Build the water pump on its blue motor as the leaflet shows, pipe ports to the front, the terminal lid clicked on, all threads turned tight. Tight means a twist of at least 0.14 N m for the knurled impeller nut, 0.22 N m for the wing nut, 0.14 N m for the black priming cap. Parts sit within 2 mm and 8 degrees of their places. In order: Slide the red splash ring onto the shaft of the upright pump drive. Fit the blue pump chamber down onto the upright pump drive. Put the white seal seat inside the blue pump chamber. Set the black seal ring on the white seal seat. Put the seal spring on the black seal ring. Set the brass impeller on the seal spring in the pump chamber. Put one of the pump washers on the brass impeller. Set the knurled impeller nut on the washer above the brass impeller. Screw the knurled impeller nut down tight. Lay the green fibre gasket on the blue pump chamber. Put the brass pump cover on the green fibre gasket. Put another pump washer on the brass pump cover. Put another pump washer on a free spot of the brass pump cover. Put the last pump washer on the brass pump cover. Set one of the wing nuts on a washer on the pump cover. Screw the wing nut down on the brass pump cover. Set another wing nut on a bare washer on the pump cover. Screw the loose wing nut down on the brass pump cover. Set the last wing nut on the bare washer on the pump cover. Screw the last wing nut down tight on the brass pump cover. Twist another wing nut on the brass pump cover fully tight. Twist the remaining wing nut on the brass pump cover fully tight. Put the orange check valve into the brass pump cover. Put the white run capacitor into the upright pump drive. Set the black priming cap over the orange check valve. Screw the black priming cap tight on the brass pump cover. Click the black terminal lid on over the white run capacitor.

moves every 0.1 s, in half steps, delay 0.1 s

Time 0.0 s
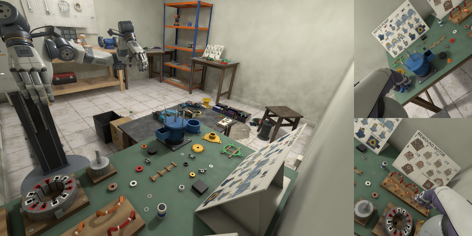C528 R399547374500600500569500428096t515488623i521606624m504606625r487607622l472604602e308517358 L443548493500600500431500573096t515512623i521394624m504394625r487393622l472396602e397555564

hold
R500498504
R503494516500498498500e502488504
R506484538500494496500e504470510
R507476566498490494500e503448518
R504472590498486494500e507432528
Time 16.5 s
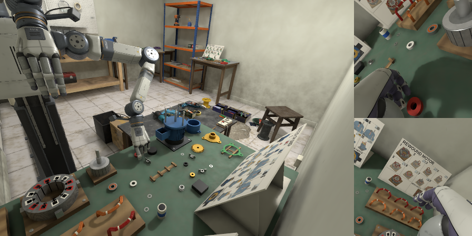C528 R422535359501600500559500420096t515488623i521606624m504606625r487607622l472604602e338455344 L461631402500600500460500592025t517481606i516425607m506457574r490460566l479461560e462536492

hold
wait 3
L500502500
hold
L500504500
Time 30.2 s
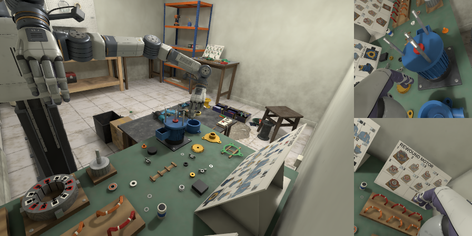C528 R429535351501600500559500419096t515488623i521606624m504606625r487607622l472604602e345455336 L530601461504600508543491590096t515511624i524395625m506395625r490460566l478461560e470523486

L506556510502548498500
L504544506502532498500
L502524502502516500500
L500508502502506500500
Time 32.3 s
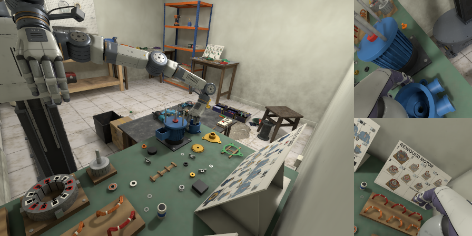C528 R429535351501600500559500419096t515488623i521606624m504606625r487607622l472604602e345455336 L532620464507599508569490572093t515508624i523400626m506399625r490460566l478461560e476537470

Li500504500m500505500
Lt500496500i500504500m500505500
Lt500497500i500505500m500505500
Lt500497500m500505500
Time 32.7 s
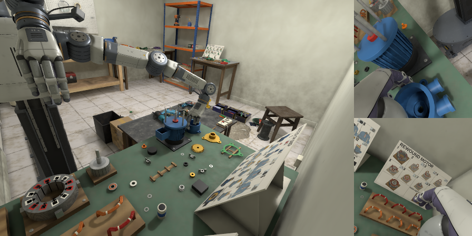C528 R429535351501600500559500419096t515488623i521606624m504606625r487607622l472604602e345455336 L532620464507599508569490572082t515502625i524406625m506404625r490460566l478461560e476537470

Lt500501500i500499500m500505500
Lt500490501i500505501m500505500r500500499
Lt500471500i499514501m500513499r500500497l501499498
Lt502453495i499523500m500521498
Lt502453494i498524500m500524497r500500497l501499497
Lt502453492i498525499m500525496r500500497
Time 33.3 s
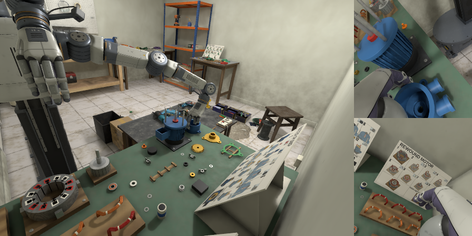C528 R429535351501600500559500419096t515488623i521606624m504606625r487607622l472604602e345455336 L532620464507599507569490572077t516498625i524407626m506406625r490460563l479461558e476537470

Ll500500498
Lr500500497l500500498
Ll500500498
hold
Lr500499497l500499498
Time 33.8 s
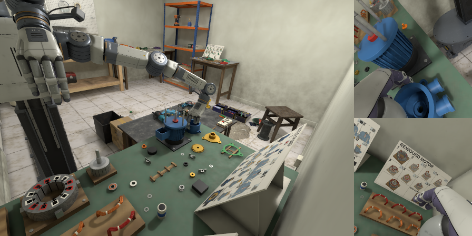C528 R429535351501600500559500419096t515488623i521606624m504606625r487607622l472604602e345455336 L532620464507600507569490572077t515498625i524407626m506406625r490460560l479460554e476537470

L500488498
L500470498
L502442496t503454493r500499499l500499498
L502418494
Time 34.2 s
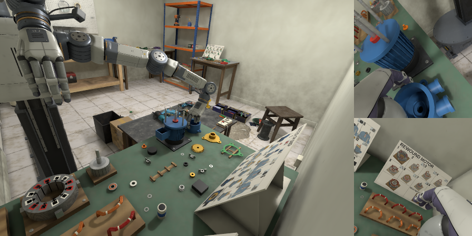C528 R430535351500600500559500419096t515488623i521606624m504606625r487607622l472604602e345455336 L532616464507599508569490572077t515498625i524407626m506406625r490459557l478459552e475533474

L501398484500498500500
L501388472r499499499
L504386460500498500500
L502392450500498500500
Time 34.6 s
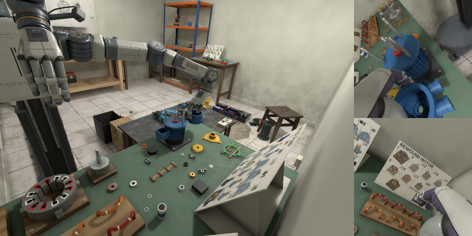C528 R430535351500600500559500419096t515488623i521606624m504606625r487607622l472604602e345455336 L533596459507599508568489572077t515498625i524407626m506406625r490458556l478458551e473525481

L498396442
L491400436498498500500
L481404433
L469408435500498500500
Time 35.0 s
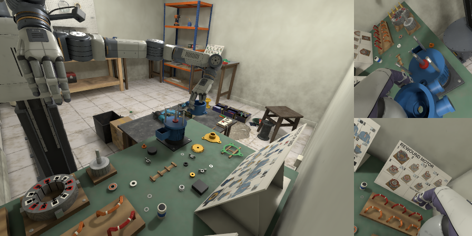C528 R430535351500600500559500419096t515488623i521606624m504606625r487607622l472604602e345455336 L532577447507599508567489573077t515498625i524407626m506406625r490458556l478458551e471521483

L453416436
L434424443500498502500
L418442457
L405462474498498502500e460494558
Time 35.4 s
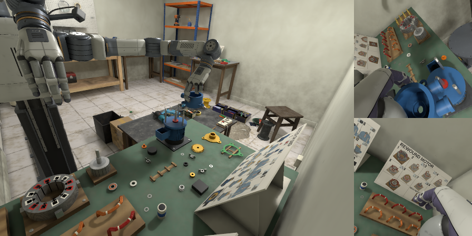C528 R430535351500600500559500419096t515488623i521606624m504606625r487607622l472604602e345455336 L520563436507599508566489574076t515498625i524407626m506406625r490458556l478458551e468519489

L406488490498498500500e455498562
L420512503e458502556
L446526506
L472534503
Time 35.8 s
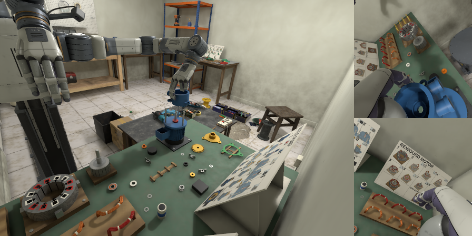C528 R429534351501600500559500419096t515488623i521606624m504606625r487607622l472604602e345455336 L505564436508599508566489575076t515498625i524407626m506406625r490458556l478458551e460519500

L490528502
hold
L498498500
hold
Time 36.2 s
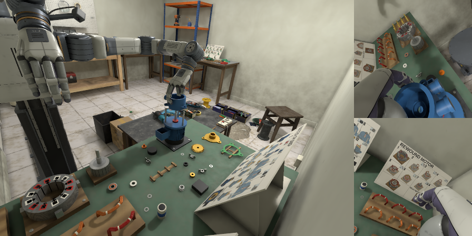C528 R430535351500600500559500419096t515488623i521606624m504606625r487607622l472604602e345455336 L504569436507599508566490575076t515498625i524407626m506406625r490458556l478458551e459519501

hold
hold
L500494500500500502500
L502494500500498504500
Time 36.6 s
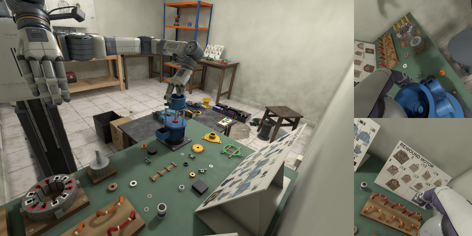C528 R430535351500600500559500419096t515488623i521606624m504606625r487607622l472604602e345455336 L504568436507599508566490575076t515498625i524407626m506406625r490458556l478458551e459519500

L504494502502498506500
L504496502502498506500
L502500500
L498504500
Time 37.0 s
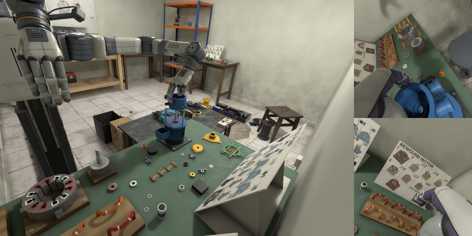C528 R430535351500600500559500419096t515488623i521606624m504606625r487607622l472604602e345455336 L505569436503600508565492575076t515498625i524407626m506406625r490458556l478458551e460519499

L498504500
L498504502
L498506500
L498510500t504454493i497525499r500499500
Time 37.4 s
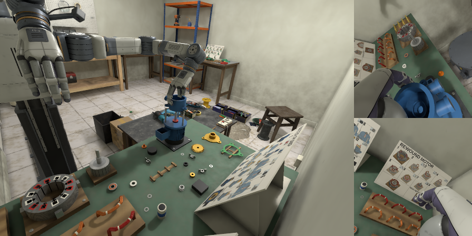C528 R430535351500600500559500419096t515488623i521606624m504606625r487607622l472604602e345455336 L505571436503600508565492575076t515498625i524407626m506406625r490458556l478458551e460519499

L498514500
L498520500
L498528500
L498544500
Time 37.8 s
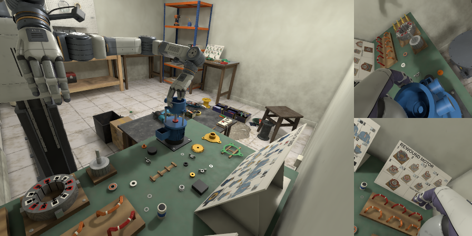C528 R429534351501600500559499419096t515488623i521606624m504606625r487607622l472604602e345455336 L504574436504600508565492575076t517498625i524408626m506407625r490457556l478458551e460519499

L500564500
L502574500t501453493i499523499m500522498
L504578500
L504580500
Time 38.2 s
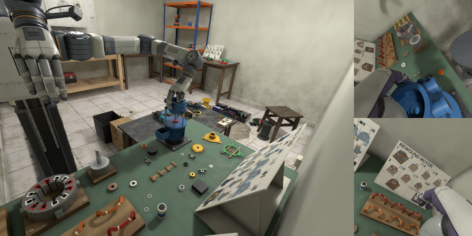C528 R428534351501600500559499419096t515488623i521606624m504606625r487607622l472604602e345455336 L504577436503600504564495576076t519500624i523410625m505408624r490457556l478458551e460518499

L512504497500500502500
hold
hold
hold
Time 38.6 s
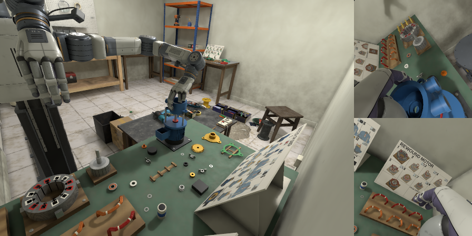C528 R430535351500600500559500419096t515488623i521606624m504606625r487607622l472604602e345455336 L505577435500600503565498576075t520497625i525408625m506406625r490457556l478458551e460519499

hold
L500494500500500500500
hold
hold
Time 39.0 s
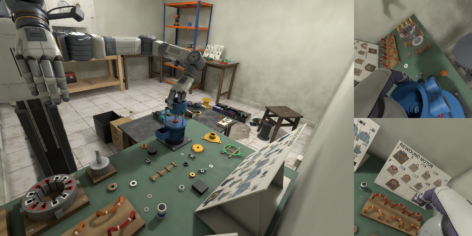C528 R430535351500600500559500419096t515488623i521606624m504606625r487607622l472604602e345455336 L505577436501600502564498576075t518497625i525408625m506406625r490457556l478458551e460519499

L498496498
hold
L498500498t501470498i498515501m500516499
Lt500493500i500504500m500504500
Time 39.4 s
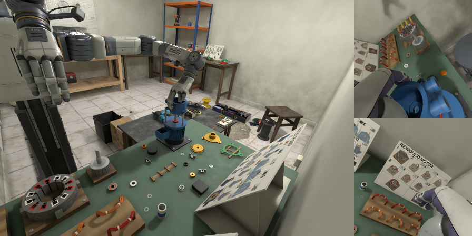C528 R429535351501600500559500419096t515488623i521606624m504606625r487607622l472604602e345455336 L505577436501600502564498576075t518497625i524408626m505405626r490457556l478458551e460519499

Lt500501500i500498500m500498500
Lt500503500i500496500m500497500
L500500500t499507500i500493500m500494500r500500501l500500501
Lt498511499i499489499m501489500r500502503l500501504
Lt497512498i499493500m501494500r500503504l500501503
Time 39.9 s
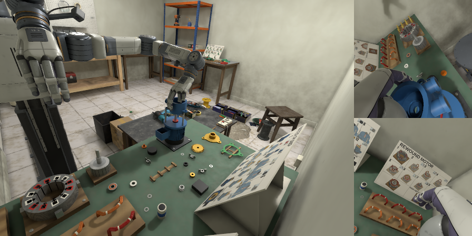C528 R429535351501600500559500419096t515488623i521606624m504606625r487607622l472604602e345455336 L505577435501600502564498576088t518504625i525401625m505400626r490457557l478458551e460519499

Lt498506499r500503504l501502505
Lt499500500r500501505l501500503
Lr500500504l500500503
Lr500499503l500500502
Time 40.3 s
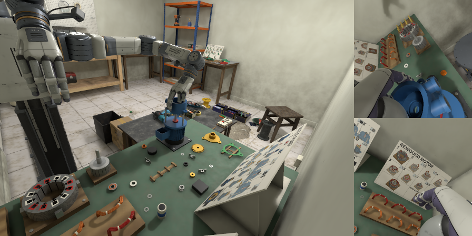C528 R429535351501600500559500419096t515488623i521606624m504606625r487607622l472604602e345455336 L505577436501600502564497576096t516511623i524396625m506396626r490460563l478460557e460519499

Lr500500502
Lr500500502
Ll501500501
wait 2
L500500500502500500500l500501501
L500500502504500498500
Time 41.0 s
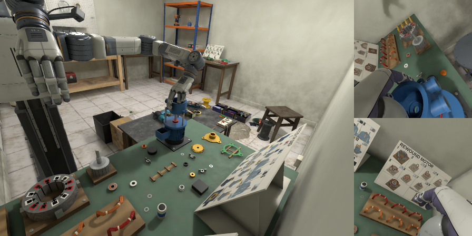C528 R429535351501600500559500419096t515488623i521606624m504606625r487607622l472604602e345455336 L505577436501600503564497576096t515510624i524396625m506396626r490460566l479460559e460519499

L502496500
L502492498
L502490496
hold
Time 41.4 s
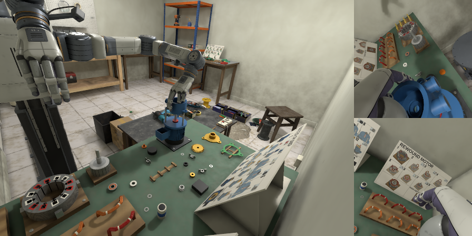C528 R429535351501600500559500419096t515488623i521606624m504606625r487607622l472604602e345455336 L505576436502600504564495576096t515510624i524396625m506396626r490460566l478461560e460518499

hold
hold
Lt500493501i500507501m500504500
hold
Lt499494500i500506500m500504499
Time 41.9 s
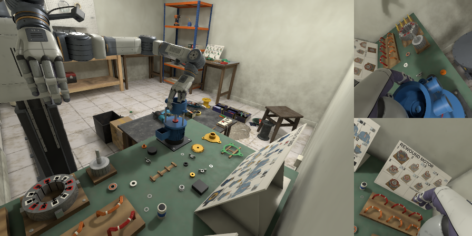C528 R429535351501600500559500419096t515488623i521606624m504606625r487607622l472604602e345455336 L505575435502600504564495576092t516506624i524400626m506398626r490460566l478461560e460518499

Lt499496500i500504500m500504500
Lt499496500i500504500m500505500
Lt500495500i500505500m500505500
Li500499500m500505500
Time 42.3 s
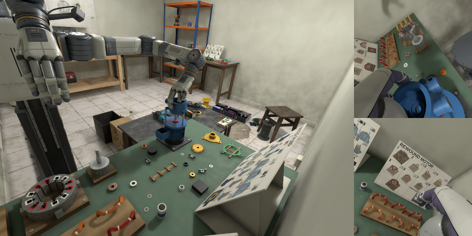C528 R429535351501600500559500419096t515488623i521606624m504606625r487607622l472604602e345455336 L505575435502600504564495576080t515500624i524404625m506404625r490460566l478461560e460519499

Li500501500m500501500
Lt501479501i499511501m500510500r500500498l501499498
Lt502462497i499520501m500519499r500500497
Lt503453492i498525500m500524497l501500497
Lm500524497r500500497l500500497
Lt502453491i498526499m500525496r500500497
